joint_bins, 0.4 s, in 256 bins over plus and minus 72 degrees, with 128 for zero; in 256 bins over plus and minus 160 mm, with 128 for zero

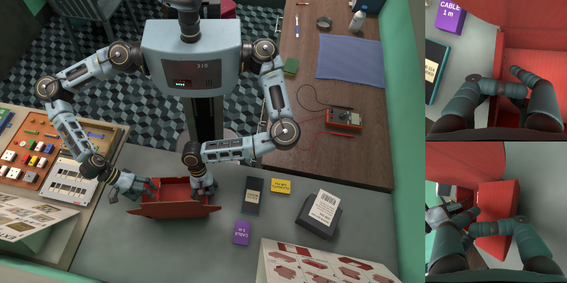R joints 55 71 -77 108 -67 39 -80, 464 -174 877, 24 71 -67, 17 -71 -69, 0, tips 19 -33 131, 19 -21 85, -19 35 131, -19 -33 130. L joints 76 19 -101 104 -131 91 8, 452 49 837, 39 21 -90, 16 -97 -16, 0, tips 18 30 131, 19 24 81, -19 -7 127, -19 13 128. Torso joints 687. Base. Camera 748 105 1834, -47 -4 -88, -3 100 -3

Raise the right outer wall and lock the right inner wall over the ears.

139 117 119 144 59 147 189 0 128 128 128 128 128 128 128 124 127 128 129 129 128 128 128 128 128 128 128 1 128 128 128 128 128 128 128 128 128 128 128 128 128 128 128 128
